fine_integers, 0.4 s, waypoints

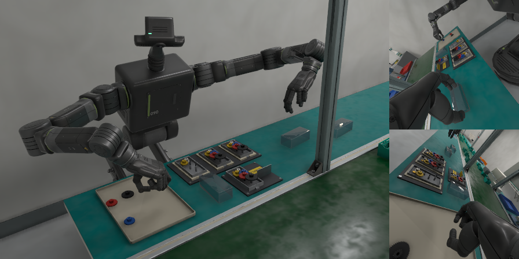R 574 -267 49, 0 0 -100, 37 93 0, 7, tips 17 31 106, 18 63 108, 7 43 74, -10 40 66, -21 39 59. L 502 380 121, 0 0 -100, -17 99 0, 59, tips 15 -10 125, 24 -84 125, 6 -84 125, -10 -40 66, -21 -39 60. Base. Camera 1400 -604 661, -78 46 -43, 54 84 -7
57417,-26735,4948,-5933,-30841,-42,656,1734,3134,10601,1778,6268,10816,659,4313,7385,-980,3998,6574,-2104,3934,5928,50158,37970,12112,2666,-31302,58,5946,1516,-978,12462,2376,-8426,12532,618,-8422,12546,-956,-4031,6596,-2124,-3899,5981,0,0,0

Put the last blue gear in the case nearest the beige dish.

59771,-36329,3370,-7498,-30498,51,650,1734,3073,10605,1778,6257,10807,655,4350,7363,-986,4003,6575,-2155,3940,5852,50174,37959,12120,2664,-31300,57,5979,1535,-934,12462,2371,-8374,12531,621,-8390,12541,-959,-4032,6603,-2083,-3893,5957,-3,1,-1
